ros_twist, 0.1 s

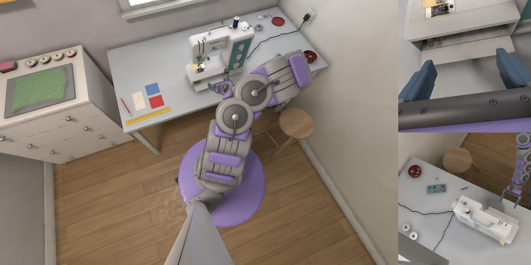R 428 -391 120, 74 -27 -62, -34 -94 1, 94. Base. Head -40 69. Camera 15 100 907, 28 -23 -93, -64 -77 0

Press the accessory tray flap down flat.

finished: true
